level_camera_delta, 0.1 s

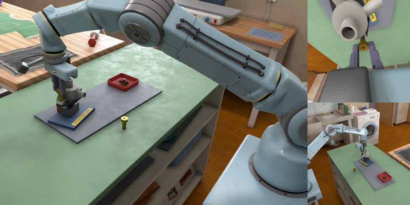R -254 449 790, 0 100 0, 78 0 -63, 21. Base. Camera 586, 4 52 85, 100 -9 0

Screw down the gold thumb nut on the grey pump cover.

R504500503500553500494 B500500500
